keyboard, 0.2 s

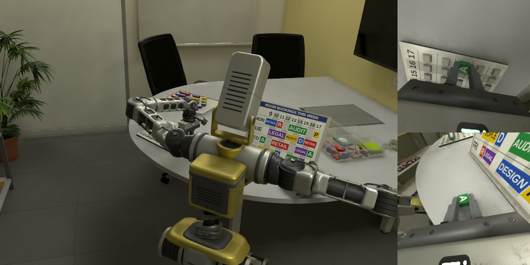R 407 878 1321, -68 42 60, 66 0 75, 23. L -18 865 1662, 0 100 0, -67 0 -74, 23. Base. Camera 896, 2 44 90, 100 -4 0

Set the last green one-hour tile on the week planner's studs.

R> x23 L> f4 x23
